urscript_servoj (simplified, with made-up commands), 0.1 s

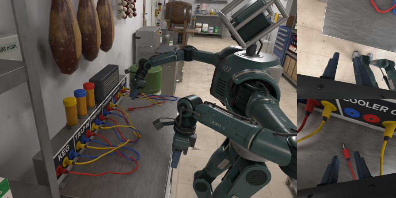R joints 87 45 -95 86 84 -60 11, 588 -211 89, 32 21 -92, 52 -85 -1, 32. L joints 97 103 -93 138 87 -87 36, 287 379 142, 14 0 -99, 1 -100 0, 32. Torso joints 439. Base. Camera 273 1003 647, 16 -90 -42, -98 -19 3
right: servoj([1.5120, 0.7866, -1.6512, 1.4975, 1.4738, -1.0557, 0.1920])
right: rq_move(180)
left: servoj([1.7011, 1.7911, -1.6242, 2.4085, 1.5248, -1.5269, 0.6287])
left: rq_move(180)
set_torso([0.439])
set_base([0.000, 0.000, 0.0000])

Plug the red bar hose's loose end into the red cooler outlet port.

right: servoj([1.4907, 0.7746, -1.6777, 1.4907, 1.4706, -1.0071, 0.1793])
left: servoj([1.7047, 1.7916, -1.6191, 2.4080, 1.5312, -1.5334, 0.6277])
set_torso([0.436])
set_base([0.000, 0.000, 0.0001])
